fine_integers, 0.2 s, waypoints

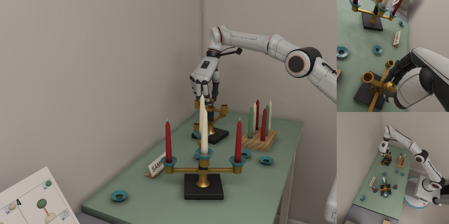R 740 -109 187, -3 -19 -98, 16 97 -19, 24, tips 21 39 177, 34 85 178, 9 85 178, -14 58 93, -31 55 84. Base. Camera 112 1088 627, 55 -76 -34, -82 -58 -3
73954,-10892,18730,-2568,-31065,3003,2417,2112,3936,17687,3433,8499,17836,885,8466,17835,-1403,5752,9318,-3060,5534,8424,0,0,0

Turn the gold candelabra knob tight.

73906,-10964,18726,-2590,-31040,3012,911,2212,4736,17587,3333,8399,17736,886,8266,17735,-1411,5769,9280,-3043,5583,8397,-8,-10,0
